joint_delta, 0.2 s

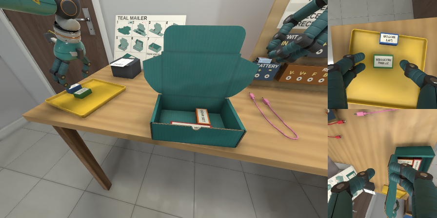R joints 67 60 -46 97 85 -73 -133, 547 -175 207, 29 38 -88, -96 5 -29, 28, tips 0 -23 146, 12 22 146, -12 22 146. L joints 68 60 -65 74 -118 88 22, 546 434 79, 5 38 -92, 99 -15 0, 67, tips 0 43 145, 12 -41 146, -12 -42 147. Torso joints 483. Base. Head 12 38. Camera 193 18 271, 77 16 -62, 21 -98 0

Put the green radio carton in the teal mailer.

R500500500500500500500499t500500499i500500500m500500500 L488475490464486476499501t500500500i500500500m500500499 B500500500 E499500
